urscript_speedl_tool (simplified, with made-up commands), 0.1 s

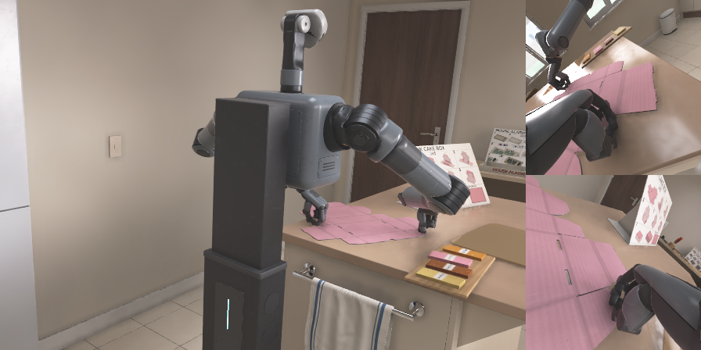R 616 558 1659, 0 100 2, 48 -2 88, 0, tips 14 48 103, 24 46 106, 6 44 71, -13 41 63. L 221 559 1699, 0 100 -1, -85 0 52, 0, tips 14 -43 106, 24 -48 108, 6 -44 68, -13 -42 60. Base. Camera 557, 1 22 98, 100 -5 0

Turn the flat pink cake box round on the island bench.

right: speedl(in_tool([-0.040, -0.156, -0.004, 0.00, 0.00, 0.00]), a=5)
right: rq_move(255)
right: set_thumb([-0.005, -0.013, 0.001])
right: set_index([0.005, 0.012, 0.002])
right: set_middle([0.000, -0.001, 0.017])
right: set_ring([0.000, 0.000, 0.000])
left: speedl(in_tool([-0.093, 0.042, 0.001, 0.00, 0.00, 0.00]), a=5)
left: rq_move(255)
left: set_thumb([-0.005, 0.032, 0.024])
left: set_index([0.005, -0.023, 0.024])
left: set_middle([0.000, 0.000, -0.021])
left: set_ring([0.000, 0.000, -0.010])
set_base([0.000, 0.000, 0.00])
